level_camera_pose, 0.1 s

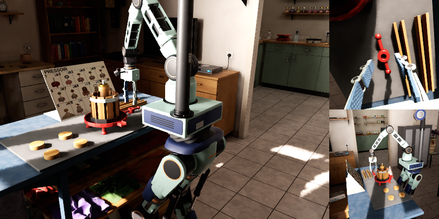R -191 475 1526, 0 100 0, -76 0 65, 58. Base. Camera 1363, 0 33 94, 100 -1 0
R452619632500600500424500565058 B500500500

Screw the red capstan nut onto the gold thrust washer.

R452624632500600500423500564058
